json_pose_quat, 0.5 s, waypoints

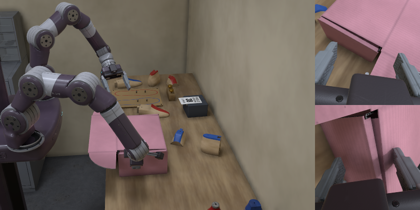R 459 -146 103, -2 74 -67, 2 67 74, 80. L 403 224 226, 30 -73 -61, -93 -38 -1, 94. Base. Camera 421 -1293 949, 10 88 -47, 99 -11 0
{"right": {"position": [0.459, -0.146, 0.103], "rotation": [0.013, -0.007, -0.914, -0.406], "gripper": 0.080}, "left": {"position": [0.403, 0.224, 0.226], "rotation": [0.243, 0.744, -0.502, 0.368], "gripper": 0.094}, "base": [0.000, 0.000, 0.000]}

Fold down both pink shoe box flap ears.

{"right": {"rotation": [0.012, -0.007, -0.914, -0.406]}, "left": {"position": [0.386, 0.221, 0.231], "rotation": [0.287, 0.827, -0.347, 0.338]}}
